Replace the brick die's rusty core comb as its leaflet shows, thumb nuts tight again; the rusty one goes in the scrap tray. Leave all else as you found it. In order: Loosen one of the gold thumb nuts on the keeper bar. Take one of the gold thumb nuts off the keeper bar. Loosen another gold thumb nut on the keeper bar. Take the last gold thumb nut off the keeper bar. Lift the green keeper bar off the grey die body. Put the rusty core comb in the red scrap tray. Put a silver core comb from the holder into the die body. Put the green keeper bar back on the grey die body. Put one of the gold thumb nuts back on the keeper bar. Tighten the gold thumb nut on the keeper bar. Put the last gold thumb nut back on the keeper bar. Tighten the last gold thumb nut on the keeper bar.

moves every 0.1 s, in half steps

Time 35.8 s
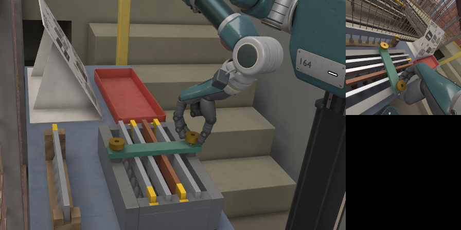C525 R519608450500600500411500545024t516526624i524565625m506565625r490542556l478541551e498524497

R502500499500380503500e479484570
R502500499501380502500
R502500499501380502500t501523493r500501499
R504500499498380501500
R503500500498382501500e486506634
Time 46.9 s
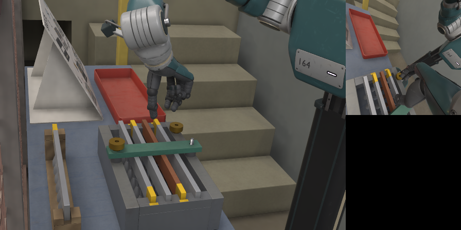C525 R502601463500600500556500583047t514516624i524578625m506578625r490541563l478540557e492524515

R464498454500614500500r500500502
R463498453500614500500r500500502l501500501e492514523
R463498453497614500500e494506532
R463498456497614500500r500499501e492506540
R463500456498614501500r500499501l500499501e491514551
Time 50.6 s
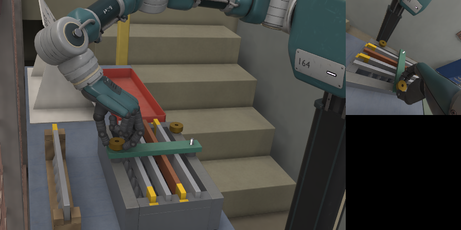C525 R481609437499600498599501515024t516527624i524565625m506566626r490540560l479540554e491544502

R502500503504380502500t501521493r500501497l500501498
R501500502502378503500i498493498m500489496l500501498
R501500502502378503500
R503500500502380503500r499501498l500501498
R503500500501380502500
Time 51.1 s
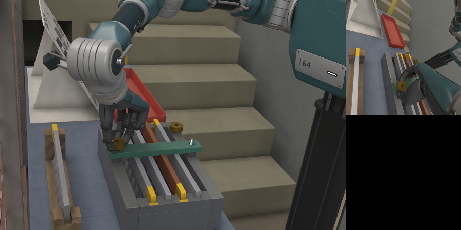C525 R481609437500600499540501592024t516526624i523565625m505565625r491541558l479541552e498540487

R502500499501380502500
R502500499500380503500t499522494r500502499e498452524
R503500500500378503500
R502500499501378502500
R503500498501380502500
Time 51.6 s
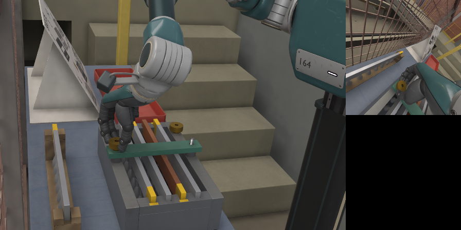C525 R481609437500600500427500568024t516526624i523565625m505565625r490543556l478542551e497528496

R504500499500382500500
R504500499500380500500e481476586
R504500499500380500500
R506500501498380501500t498521493e474516610
R506500501498382501500
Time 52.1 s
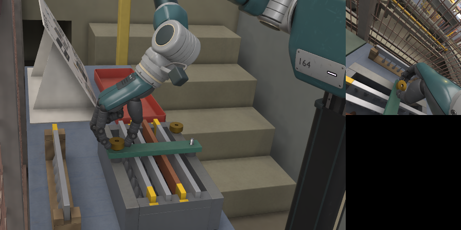C525 R481609437500600500407500464024t516527624i523566625m505565625r490543556l478542551e491524520

R503500500498396501500
R501500502500412500500
R501500502500426500500
R500498500497454500500
hold
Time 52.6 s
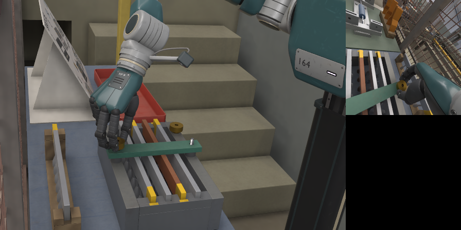C525 R482609437499600500457500410024t515528624i523566625m505566626r490543556l478542551e490526535

hold
hold
Rt499510497i500495499m500494498e497512502
R500500500500504500500t500501500i500501500m500499500
R498500501500510500500t500499500m500501500e495520506
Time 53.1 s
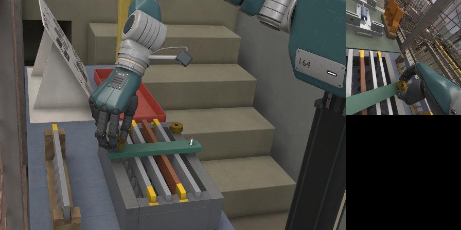C525 R481609437500600500456500410025t515526624i524566625m505566626r490543556l478542551e489528536

R501500502500522500500t500499500i499502500m500502500e494524502
R502502503502556499500t500499500i500502500m500503500e489544491
R502500503502590499500t500498500i500502500m500503500e489540461
R503500500500612500500t500496500i500504500m500504500r500498504l500499503
R506498498500618500500i500505500
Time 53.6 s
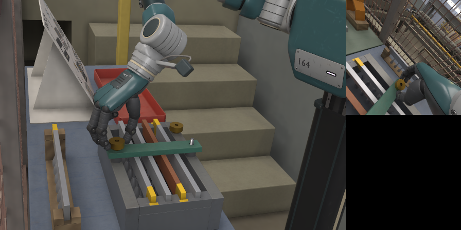C525 R481609438501600500413500451032t515523624i523571625m505570626r490543556l478542551e487535529

R508498497501620502500i500503500r500498507l501498506
R506498498501620502500i500499500m501501499r500500504l500499503e519498387
R507500500502620499500i500498500r500500504
R506500501502622499500r500500502l501499503e528504403
R507500500502622499500r500500502l501499503e536490407
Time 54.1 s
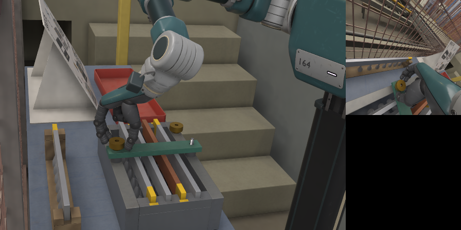C525 R481609438500600499417501556036t515521624i523572625m506572625r490541563l478540556e492536502

R505498496502620499500r500500502e534500421
R505496496502620499500l500500502
R504498499502620499500r500499501l500500501
R503500498500620500500r500499501
R502500499499620498500
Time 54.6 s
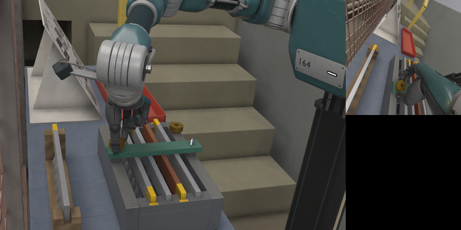C525 R481609437499600500504500600036t515521624i523572625m506573625r490541566l479539559e497542488

R502500499499618498500
R500498500500618500500
R502498499500620500500e477514544
R501498502500620500500
R501498502497620500500
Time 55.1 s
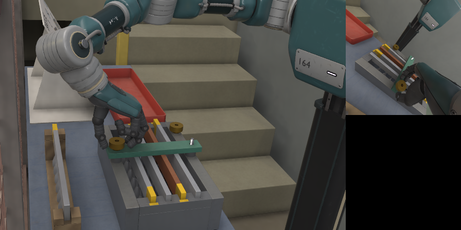C525 R481609437499600501595500530036t515521624i523572625m506573625r490540566l479539559e492548497

R500498500497620500500
R500496500497620500500
R503496500498620501500
R504498502498616501500
R506498501497612500500
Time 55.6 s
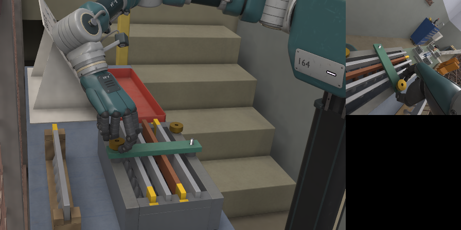C525 R481609437500600502570501429036t515521624i523572625m506573625r490540566l479539559e486544527

R507498500496580501500
R507496500496536501500
hold
hold
hold
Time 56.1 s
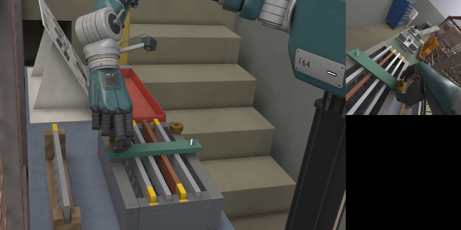C525 R481609437500600500539500408036t515521624i523572625m506573625r490540566l479539559e487540535

Rt500505500i500495500m500496500
R503500500
Ri500495500m500496500
Rt500504500i500495500m500496500
R503500500501498502500t500499500i500501500m500496500
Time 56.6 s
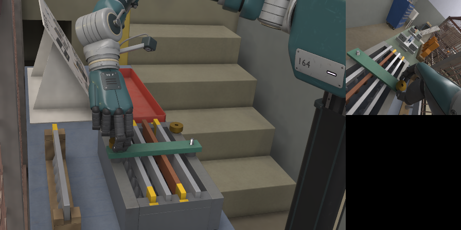C525 R481609437500600500540500408028t515525624i524568626m506568625r490540566l479539559e487540535

Rt499500500i500499500m500501500
R503500500500492500500t500508498i499495499m500497499r500500499l500500499
R504500502500480500500t501517496i499491498m499494498r500500497l501500497
R504500502501444502500t501515496
R504500502501406502500i499490498m500493498r500500497
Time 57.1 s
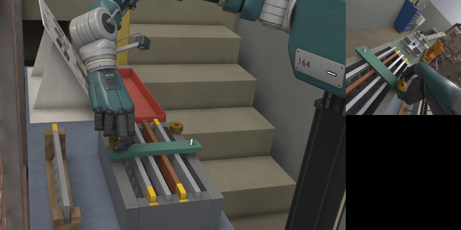C525 R481609437499600500558501418025t515528624i524568626m506568625r490540564l479539557e486543532

R504500502500386500500i499490497r500500497l501500497
R504500502500382500500t501514496i499490497m501492497
R504500502501380502500t501516496i499489497m500491497r500500497
R504500502502378503500t502519495i498489497m500491497r500500497l500500498
R502500503502378503500t502520494m500491497
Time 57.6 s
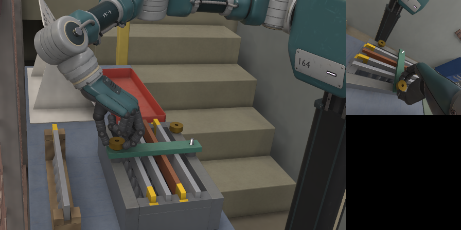C525 R481609437500600499599501513024t515527624i524566625m506566625r490540560l480539554e490549503

R502500503504380502500r500501497l500501498
R502500503504380502500t502521493
R503500500502378503500e531464448
R503500500501378504500
R501498502501378504500r499501499l500501499
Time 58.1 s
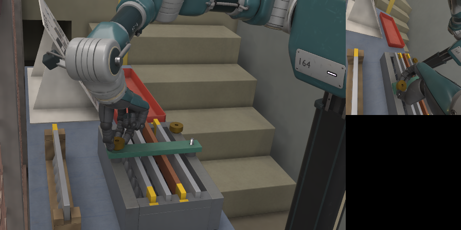C525 R481609437500600499542501591024t516527624i524566625m506566624r491541557l479540552e497543488

R501500502501380502500e501458512
R501500502501380502500
R502498499501380502500
R502500499501380502500r500502499l500501500
R502500499500380503500
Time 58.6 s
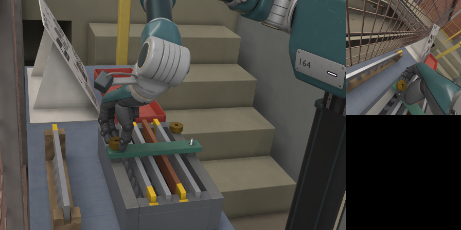C525 R481609437500600500429500570024t516527624i524566625m506565624r490542556l479541551e495531496

R502498499498380501500
R502498499500380500500
R504498499500380500500
R504498499498380501500t500521494
R504498499498380501500
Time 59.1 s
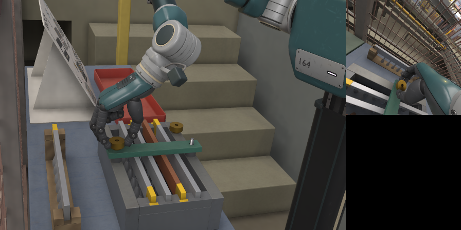C525 R481609437500600501406500467024t516527624i524566625m506566624r490543556l478542551e490527521

R503498500498394501500
R503498500498410501500e498506566
R501498502499422498500
R500498500499450498500
R500498500497480500500
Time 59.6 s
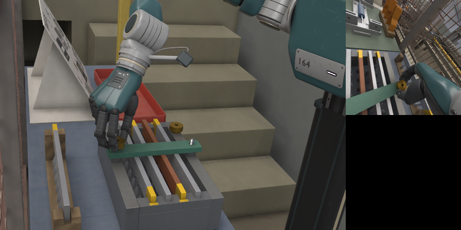C525 R481609437499600501456500410024t516528624i524566625m506566625r490543556l478542551e489529536

hold
hold
R502498499t499520494
hold
R502498499500502500500t499511497i499494498m500495498
Rt500501500i500499500m500499500
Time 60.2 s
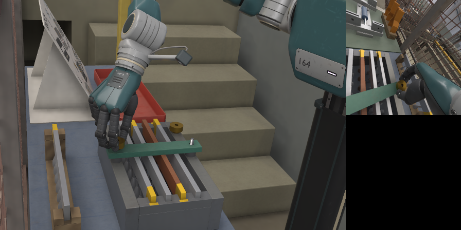C525 R481609437500600500457500410024t516527624i524566625m506566625r490543556l478542551e489529536

R502498499500506500500t500499500i500501500m500501500
R501498502500514500500t500499500i500502500m500502500
R501500502500534500500t500499500i500502500m500503500e495516494
R504502502500570500500t500498500i500503500m500503500e489538478
R504500502500600500500t500496500i500503500m500503500
